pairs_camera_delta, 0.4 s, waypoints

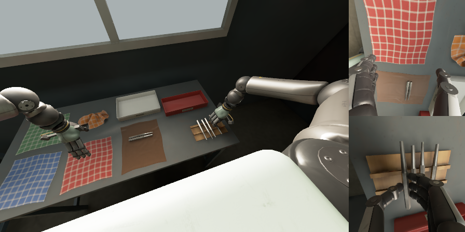R 275 43 786, -19 62 76, -93 13 -34, 9, tips 0 -16 144, 23 11 146, 0 11 146, -23 11 146. L -461 132 597, -1 58 81, -31 -77 55, 126, tips 0 76 145, 23 -74 147, 0 -74 147, -23 -74 147. Base. Head -18 54. Camera 1548, 0 -59 -81

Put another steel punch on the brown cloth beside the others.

R: position x=-147 y=+15 z=-33 rotation rx=+9.9 ry=-9.9 rz=-21.4 grip=-8 thumb thumb_x=+0 thumb_y=+12 thumb_z=-5 index index_x=+0 index_y=-7 index_z=-3 middle middle_x=+0 middle_y=-8 middle_z=-4 ring ring_x=+0 ring_y=-8 ring_z=-3 | L: position x=+0 y=+0 z=+0 rotation rx=+0.0 ry=+0.1 rz=+0.0 | base forward=+0 left=+0 turn_left=+0.0
